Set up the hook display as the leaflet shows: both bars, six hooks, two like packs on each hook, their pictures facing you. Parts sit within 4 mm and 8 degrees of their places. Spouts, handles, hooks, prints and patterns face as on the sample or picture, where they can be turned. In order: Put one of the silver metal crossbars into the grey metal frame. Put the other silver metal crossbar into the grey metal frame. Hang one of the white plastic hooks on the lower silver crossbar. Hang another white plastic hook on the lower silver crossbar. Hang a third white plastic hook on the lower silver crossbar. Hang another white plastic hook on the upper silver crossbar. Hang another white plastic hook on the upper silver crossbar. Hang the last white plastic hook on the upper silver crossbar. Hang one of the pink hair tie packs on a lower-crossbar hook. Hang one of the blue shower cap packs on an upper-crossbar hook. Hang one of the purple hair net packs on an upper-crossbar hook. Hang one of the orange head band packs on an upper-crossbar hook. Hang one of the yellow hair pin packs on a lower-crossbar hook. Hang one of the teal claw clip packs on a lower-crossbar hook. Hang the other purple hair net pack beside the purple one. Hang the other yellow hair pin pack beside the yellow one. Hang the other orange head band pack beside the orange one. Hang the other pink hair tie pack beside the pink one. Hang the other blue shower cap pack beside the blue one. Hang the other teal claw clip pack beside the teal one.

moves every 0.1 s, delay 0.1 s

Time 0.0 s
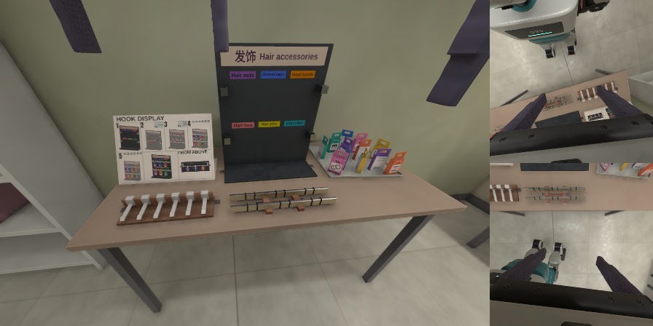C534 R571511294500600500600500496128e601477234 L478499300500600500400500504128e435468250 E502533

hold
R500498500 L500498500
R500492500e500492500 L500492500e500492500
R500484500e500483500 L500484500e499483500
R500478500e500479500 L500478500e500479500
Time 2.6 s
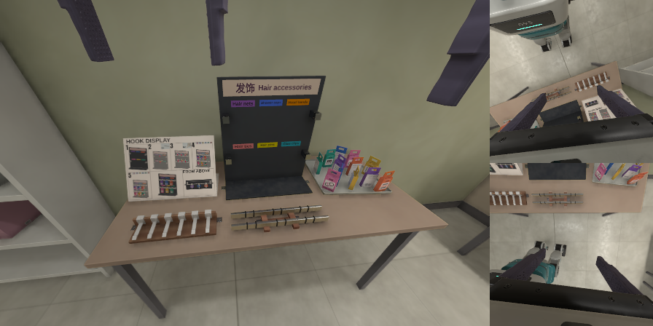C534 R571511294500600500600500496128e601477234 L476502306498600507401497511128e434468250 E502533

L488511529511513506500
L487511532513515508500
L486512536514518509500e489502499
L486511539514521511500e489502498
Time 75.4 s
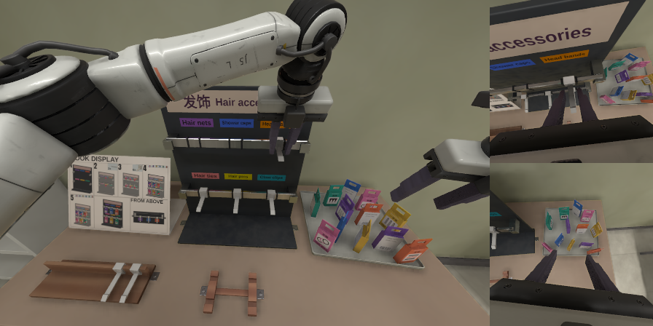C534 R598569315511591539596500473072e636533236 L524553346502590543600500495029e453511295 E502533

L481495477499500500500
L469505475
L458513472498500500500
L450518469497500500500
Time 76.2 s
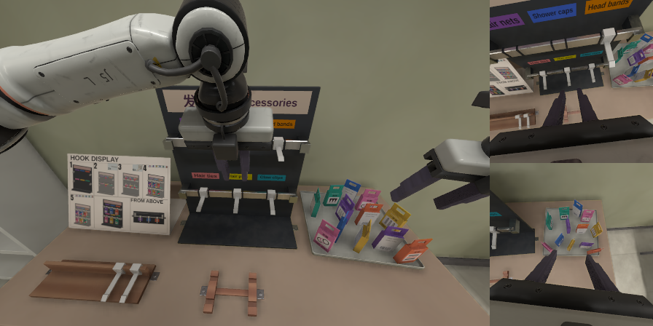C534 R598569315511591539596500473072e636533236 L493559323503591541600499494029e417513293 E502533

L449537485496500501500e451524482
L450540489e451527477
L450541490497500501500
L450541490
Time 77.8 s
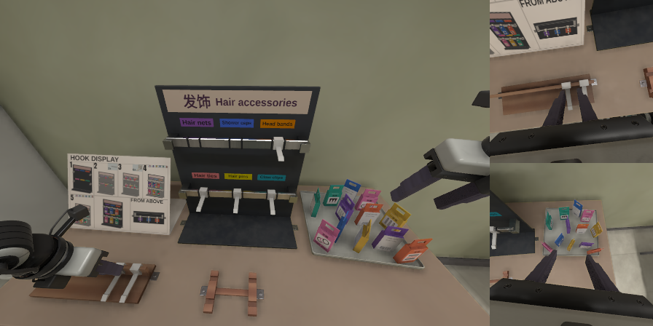C534 R598569315511591539596500473072e636533236 L408625304502595530600500494029e363542226 E502533

L497502499
hold
hold
hold
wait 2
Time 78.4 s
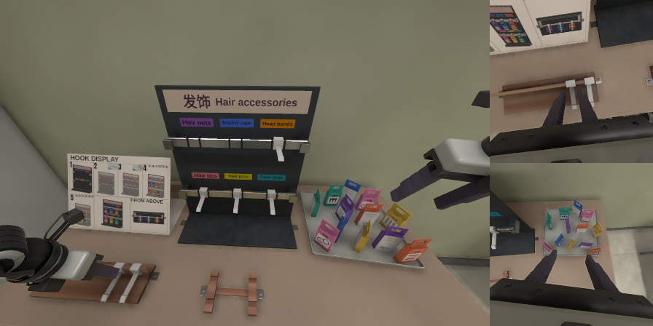C534 R598569315511591539596500473072e636533236 L406627304502595530600500494029e363541225 E502533

L501500501
hold
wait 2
L500503500
L500507500
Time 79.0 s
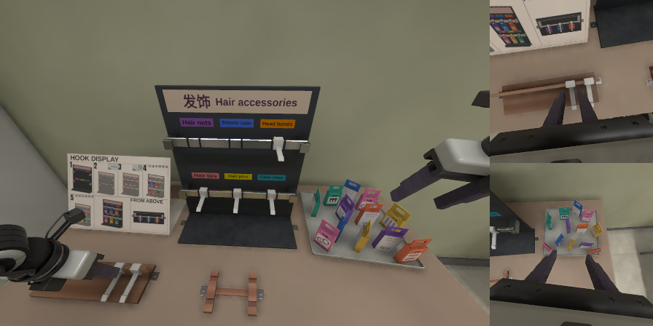C534 R598569315511591539596500473072e636533236 L406627304502595530600500494029e363542225 E502533

L500512500
L500516500
L500518500
L501518501
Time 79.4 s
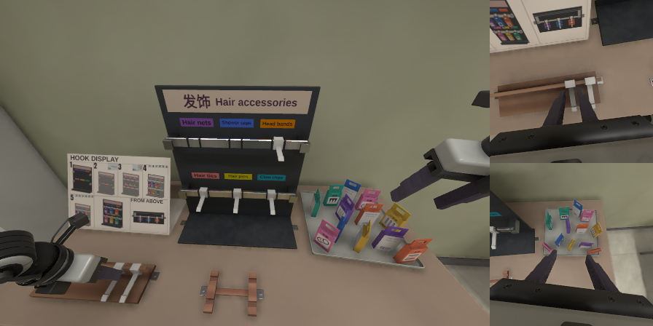C534 R598569315511591539596500473072e636533236 L406632304502595530600500494029e363542227 E502533

L500514501
L500508500500500500478
hold
L500501500
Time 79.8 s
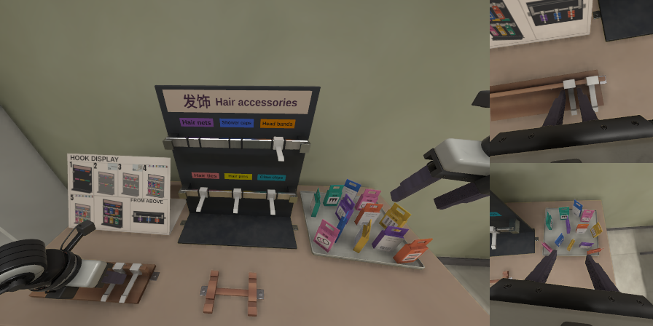C534 R598569315511591539596500473072e636533236 L406638304502595530600500494029e363543230 E502533

hold
hold
hold
L500499500
L500495500
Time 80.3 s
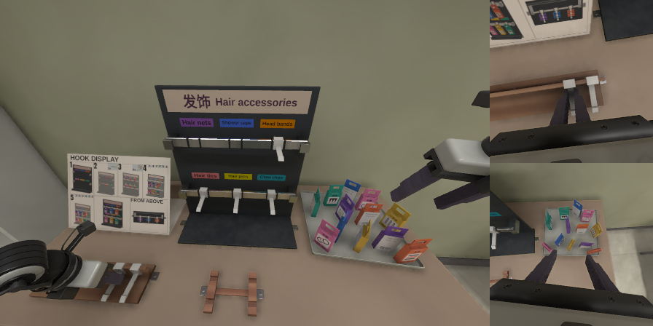C534 R598569315511591539596500473072e636533236 L406638304502595530600500494013e363543230 E502533

L500490500
L501481500
L503473501
L510468502
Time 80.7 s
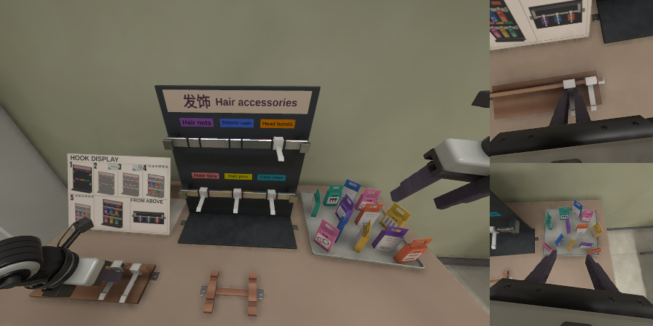C534 R598569315511591539596500473072e636533236 L406633304502595530600500494013e363542228 E502533

L520465502
L530463504
L539460506499500500500
L544458508
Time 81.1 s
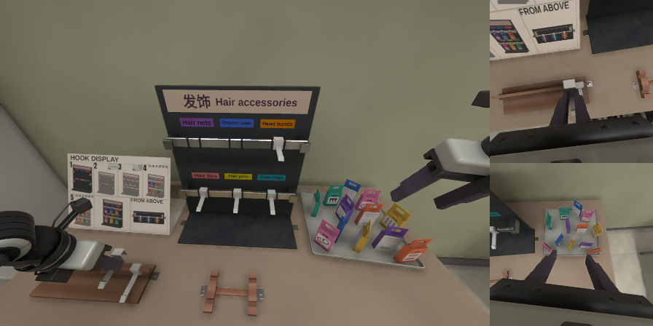C534 R598569315511591539596500473072e636533236 L415618305502595530600500494013e363542231 E502533

Re500501500 L545457510499500500500e512492553
L545458514e518486557
L544458519499500500500e524483558
L544460522e531480556
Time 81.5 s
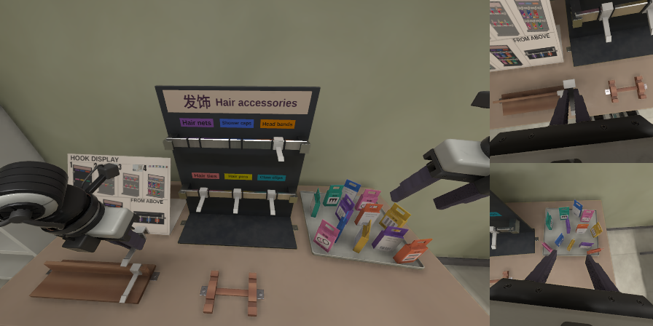C534 R598569315511591539596500473072e636534236 L435599310502596529600500494013e368539254 E502533

L544460525
L543459526500500500500
L543459526
L544460526500500499500
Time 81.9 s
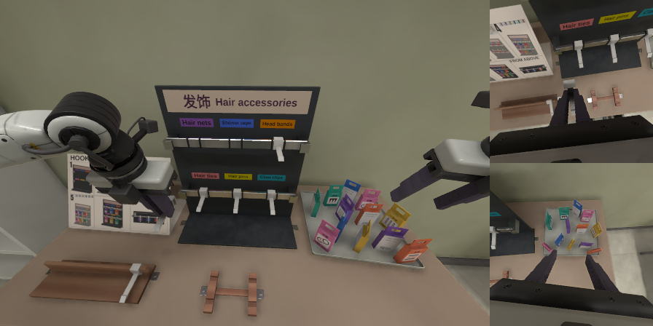C534 R598569315511591539596500473072e636533236 L454580320501596527600500495013e384530277 E502533

L544460526
L543459526500500500500
L543460525
L542461525e551473512
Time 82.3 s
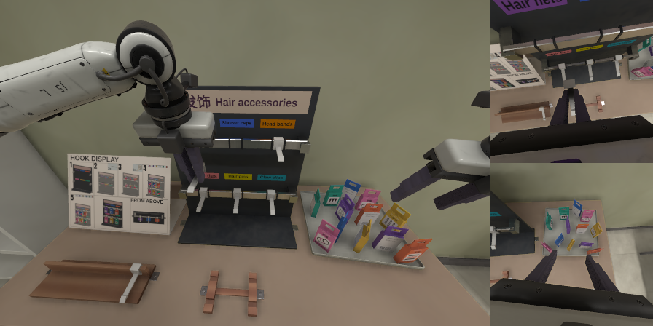C534 R598569315511591539596500473072e636534236 L473562332501597526600500495013e405519290 E502533

L539463524e548468503
L531470522501500499500e541474499
L523480519
L513494519
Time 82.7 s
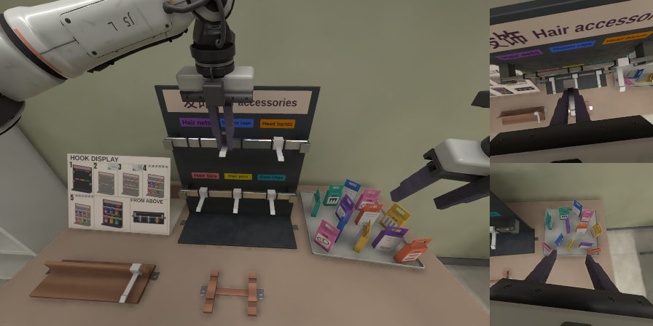C534 R598569315511591539596500473072e636533236 L490546342501597525600500495013e427507293 E502533

L505504518501500500500
L501506513
L501503507
hold
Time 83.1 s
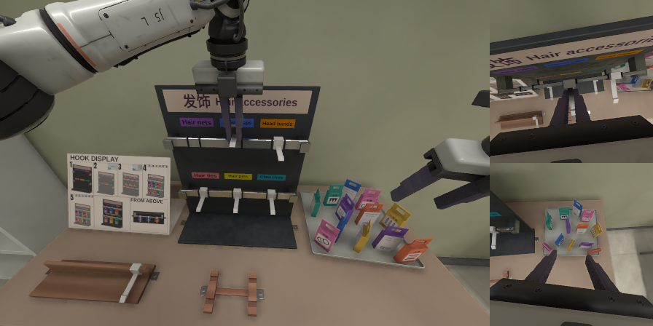C534 R598568315511591539596500473072e636533236 L494546349501597526600500495013e434507294 E502533

hold
hold
hold
hold
L500504500
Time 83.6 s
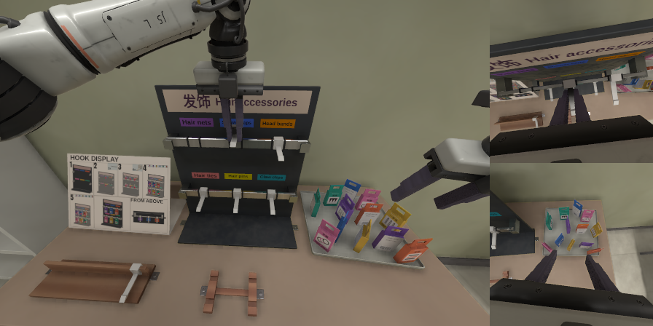C534 R598569315511591539596500473072e636533236 L494546349501597526600500495013e434507294 E502533

L499509500
L499513500
L500516501
L500515500
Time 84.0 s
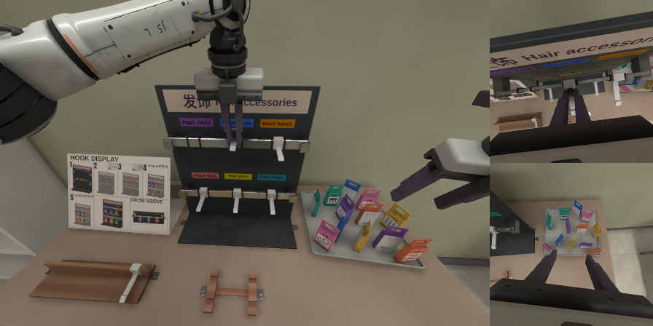C534 R598569315511591539596500473072e636533236 L494549349501597526600500495013e433508295 E502533

L499511500
L500506500
hold
hold
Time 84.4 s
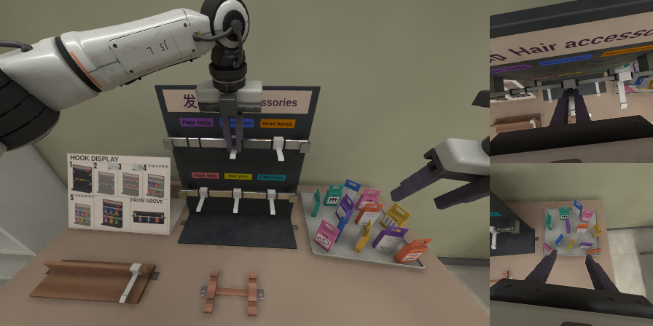C534 R598569315511591539596500473072e636533236 L494554349501597526600500495013e431511295 E502533

L500501500500500500516
hold
hold
hold
L500499499
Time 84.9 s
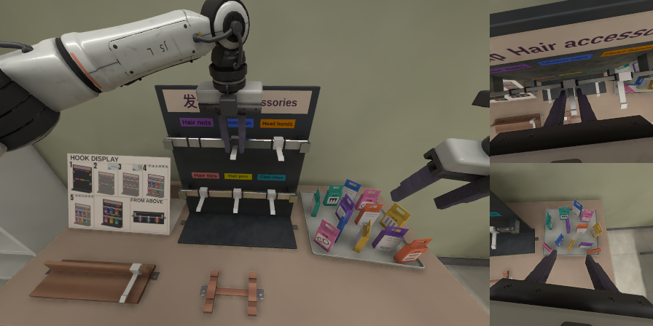C534 R598569315511591539596500473072e636533236 L494554349501597526600500495029e431511296 E502533

L500496497
L500492493
L498488487
L495486481
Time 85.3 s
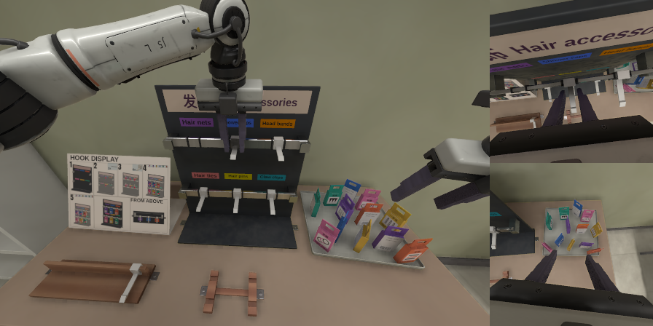C534 R598569315511591539596500473072e636533236 L494553348501597526600500495029e431510295 E502533

L488492476
L480502472
L470513467500500500500
L463520463
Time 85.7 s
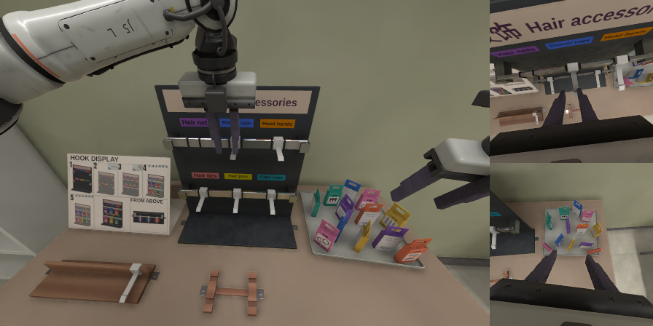C534 R598569315511591539596500473072e636533236 L489550338501596527600500495029e422508292 E502533

L459526463
L458532466500500500500
L459538472
L460544479
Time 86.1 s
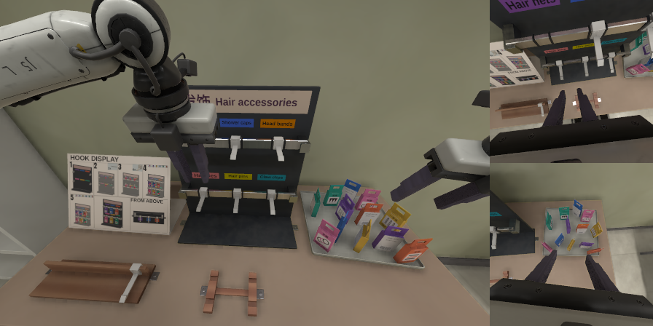C534 R598569315511591539596500473072e636533236 L471561322502596528600500495029e399515285 E502533

L461548484e461527474
L461550486e463526469
L461550487500500500500
L462550488
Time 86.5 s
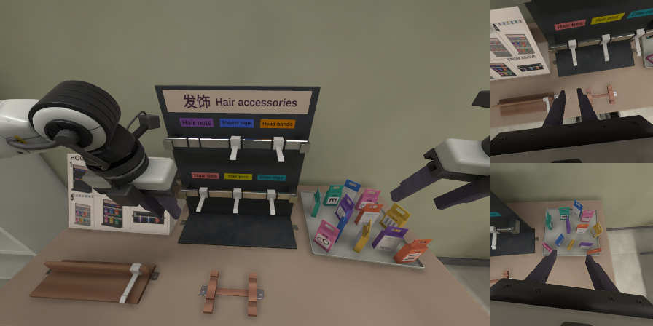C534 R598569315511591539596500473072e636534236 L454582314502596528600500495029e381527273 E502533

L462550488
L461550487501500501500
L461550487
L463548487
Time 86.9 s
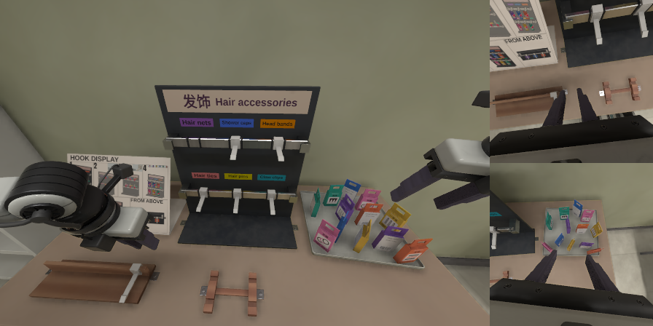C534 R598569315511591539596500473072e636534236 L436604309502596529600500495029e369539254 E502533

L467542489
L473535492
L481523494501500500500
L490512496
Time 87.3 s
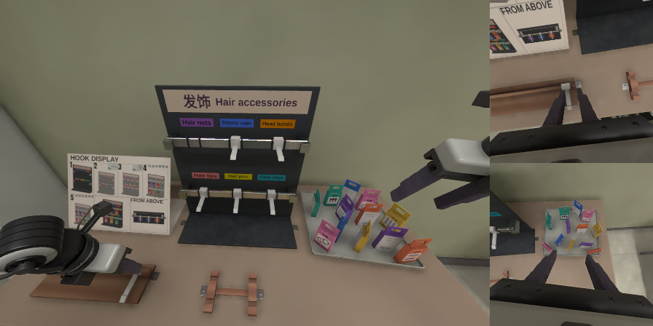C534 R598569315511591539596500473072e636534236 L422624304502596529600500494029e364543238 E502533

L496505499
hold
L500500500
hold
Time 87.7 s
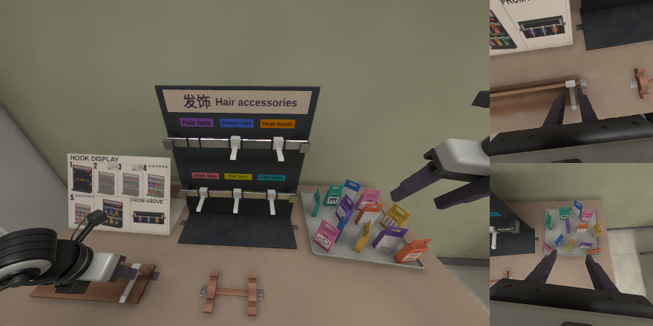C534 R598569315511591539596500473072e636533236 L419627303502595530600500494029e363543234 E502533

L500500500
L500503500
L501506500
L501512500
L500517501
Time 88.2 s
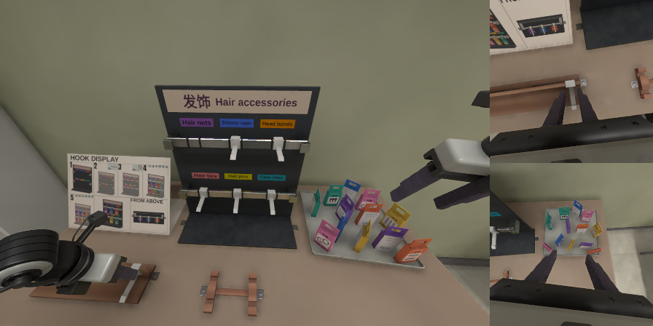C534 R598569315511591539596500473072e636533236 L419628303502595530600500494029e363544235 E502533

L500518501
L500517501
L500513501
L500508500500500500478
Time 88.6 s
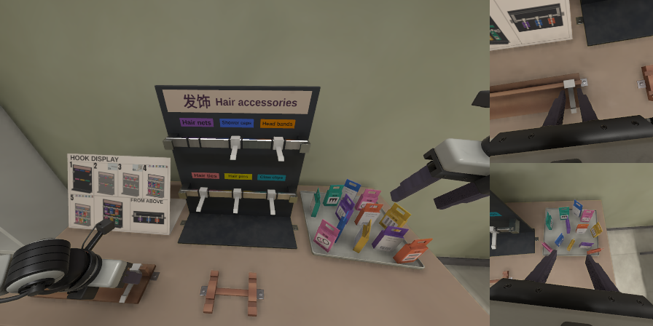C534 R598569315511591539596500473072e636533236 L419636303502595530600500494029e364545238 E502533

L500504500
L500501500
hold
hold
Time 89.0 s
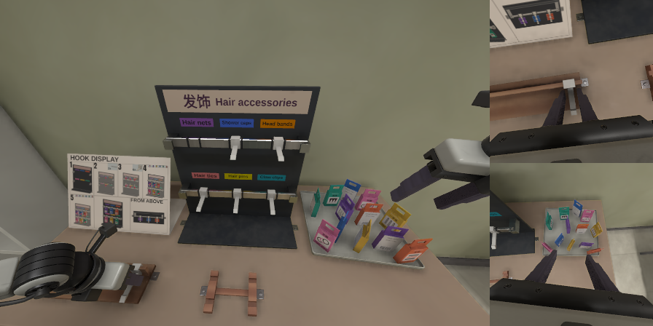C534 R598569315511591539596500473072e636533236 L419638303502595530600500494020e364546239 E502533

hold
L500499500
L500495500
L500490500
L501481500
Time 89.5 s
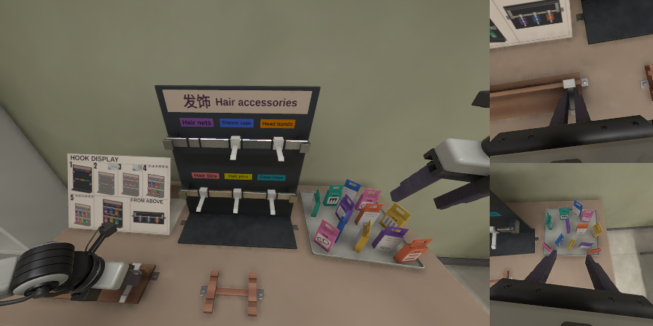C534 R598569315511591539596500473072e636533236 L419637303502595530600500494013e364545239 E502533

L502472501
L506465504
L512461507499500500500
L519456511e504493522
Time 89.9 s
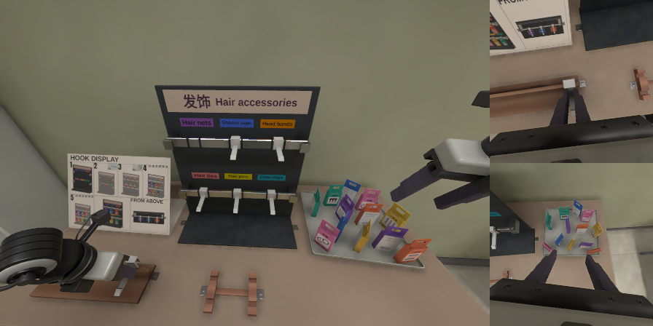C534 R598569315511591539596500473072e636534236 L421626304502595530600500494013e364544237 E502533

Re499497499 L525452514e507489532
L528448516499500500500
L528446517
L529446519499500500500
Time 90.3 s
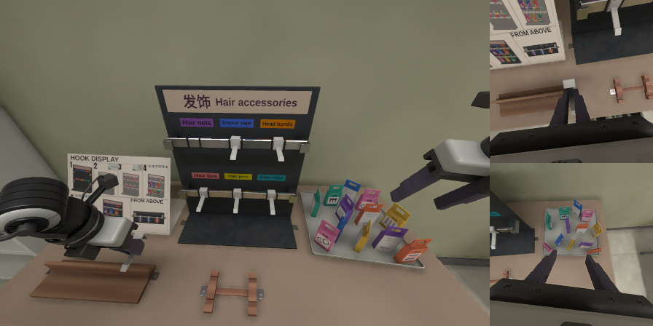C534 R598569315511591539596500473072e636533236 L431604310502596529600500494013e367539249 E502533

L529447522499500500500
L528449526
L527451529e529473535
L526452532500500500500e532472532
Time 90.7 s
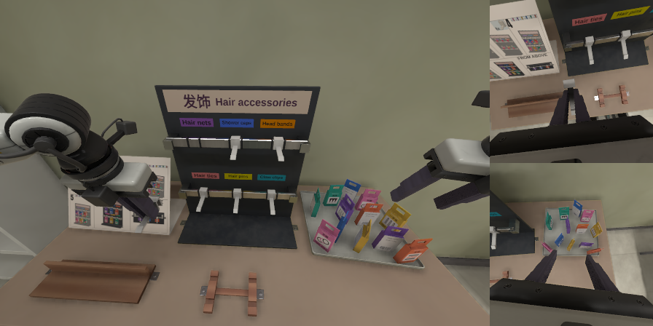C534 R598569315511591539596500473072e636533236 L443580319501596527600500494013e377530268 E502533

L526452534500500500500e535473529
L527453535500500500500
L526454534500500500500
L522459530
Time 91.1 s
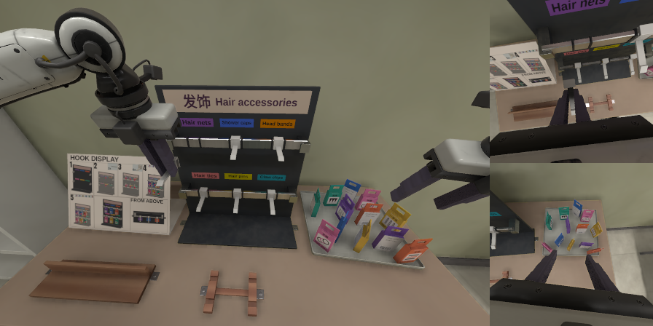C534 R598569315511591539596500473072e636533236 L455559334501597526600500494013e393517281 E502533

L517468526
L511482523
L507495521
L503503517
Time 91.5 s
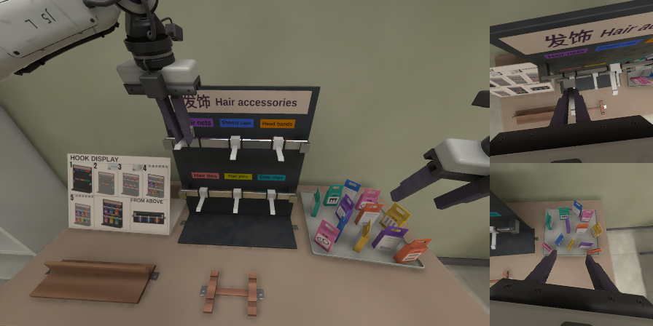C534 R598569315511591539596500473072e636533236 L463545346501597525600500494013e407510288 E502533

L500505511
L500503505
L500501502
hold
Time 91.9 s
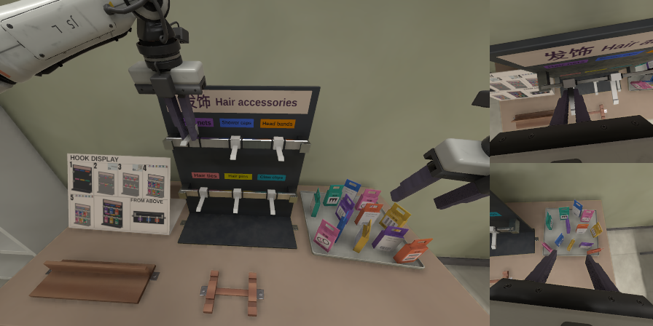C534 R598569315511591539596500473072e636533236 L464546351501597526600500494013e410510289 E502533

hold
L500504500
L500509499
L499513499
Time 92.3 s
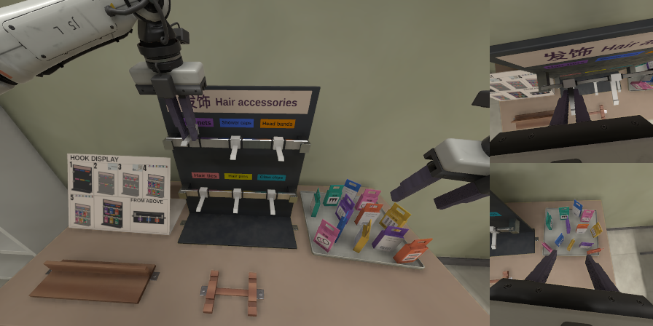C534 R598569315511591539596500473072e636533236 L464546351501597526600500494013e410511290 E502533

L499515500
L500515500
L500512500
L500506500
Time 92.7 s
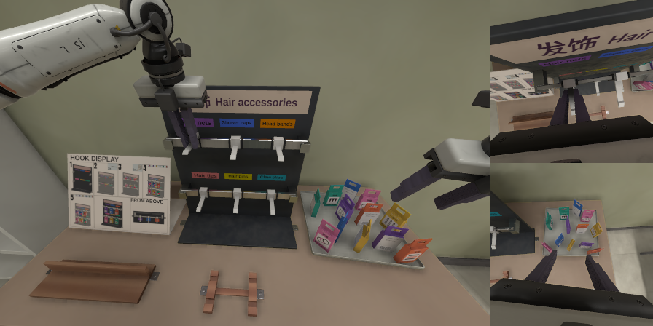C534 R598569315511591539596500473072e636533236 L464553351501597526600500494013e408514290 E502533

hold
hold
L500500500500500500516
hold
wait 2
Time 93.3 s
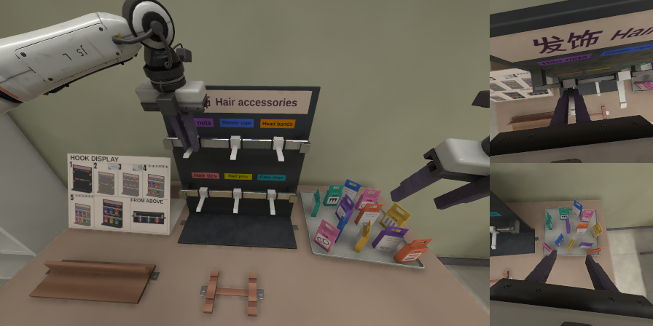C534 R598569315511591539596500473072e636533236 L464554351501596526600500494013e407515290 E502533

hold
hold
L500498498
L500495495
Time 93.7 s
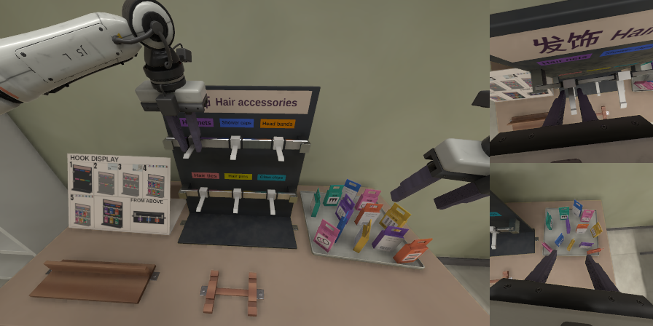C534 R598569315511591539596500473072e636533236 L464554351501597526600500494029e407515290 E502533

L500490490
L500486483
L503488476499501500500
L508495469499502500500
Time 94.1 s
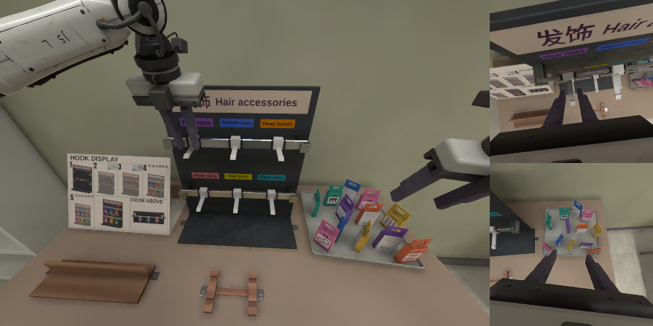C534 R598569315511591539596500473072e636533236 L464550345501596526600500494029e406513288 E502533

L514505463498503500500
L520513458497504500500e496498497
L526519458497505500540
L531523461497506500540
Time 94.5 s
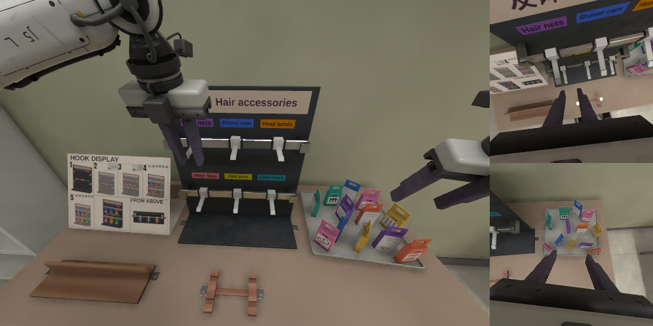C534 R598569315511591539596500473072e636533236 L472553328503597524599500489029e403512286 E502533

L535527466496507500540
L537527470496507500540
L532524475496507501540
L524517482497505500520
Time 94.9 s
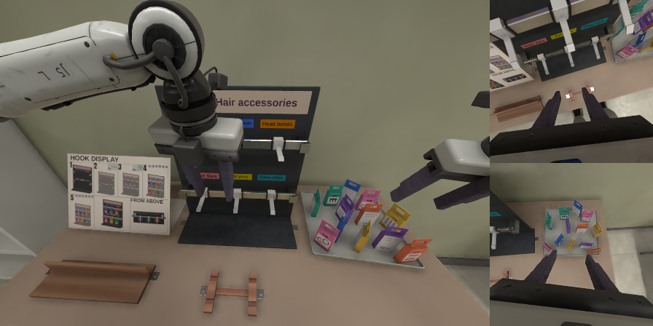C534 R598569315511591539596500473072e636533236 L487564313504598519598500479064e410513290 E502533

L514510489498503500500
L505504496
hold
L500500500
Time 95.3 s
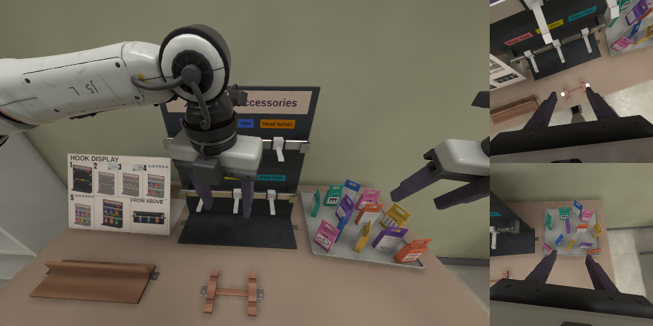C534 R598569315511591539596500473072e636533236 L492568309504599517597500475074e415514293 E502533

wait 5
L499500500
hold
hold
hold
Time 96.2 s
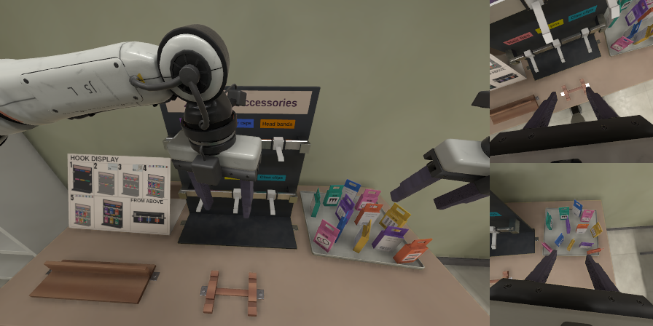C534 R598569315511591539596500473072e636533236 L492568309504599517597500475074e415514293 E502533

B500500498
B500500493
B500500487
B500500480
R501500500 B500500472
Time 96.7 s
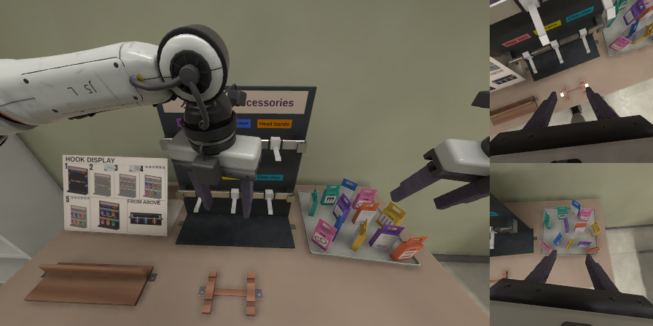C534 R598569315511591539596500473072e636533236 L492568309504599517597500475074e415514293 E502533

R501500499 B500500465
L501500500 B500500459
B500500453
B500500448
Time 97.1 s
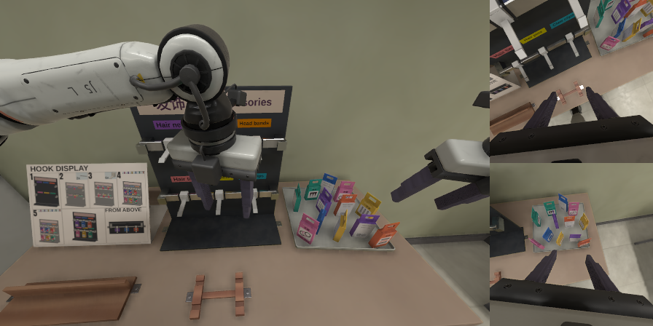C534 R598569315511591539596500473072e636533235 L492568309504599516597500475074e415514293 E502533

B500500443
B500500437
R501500500 B500500433
B500500429
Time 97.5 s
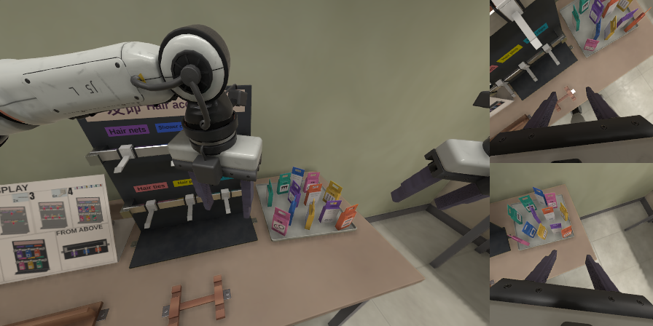C534 R598569315511591539596500473072e636533235 L492568309504599516597500475074e415514293 E502533

B500500426
R500500499 L501499500 B500500423
B500500421
B500500420
